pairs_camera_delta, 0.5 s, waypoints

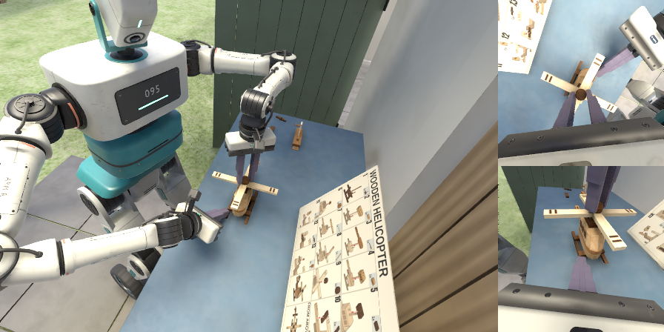R -80 148 855, 41 -1 91, 81 47 -36, 0. L -11 37 827, -10 72 69, -94 15 -30, 27. Base. Camera 733, 11 -71 -69

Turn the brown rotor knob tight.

R: position x=+0 y=-6 z=-10 rotation rx=-0.1 ry=+0.4 rz=+0.3 grip=+1 | L: position x=+1 y=-9 z=-3 rotation rx=+0.3 ry=-1.8 rz=-1.6 grip=+13 | base forward=+0 left=+0 turn_left=+0.0
